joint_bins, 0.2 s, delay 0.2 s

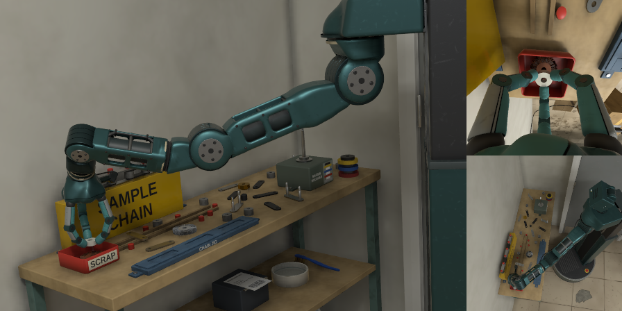R joints -20 65 41 -38 -92 -112, 672 144 56, 0 0 -100, -59 81 0, 24, tips 0 -21 152, 17 10 152, -17 10 152. Torso joints 580. Base. Camera -13 1513 571, 23 -94 -23, -97 -22 -8

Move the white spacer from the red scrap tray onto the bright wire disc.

128 129 129 128 127 127 14 128 128 128 128 128 128 128 128 128 143 128 128 128
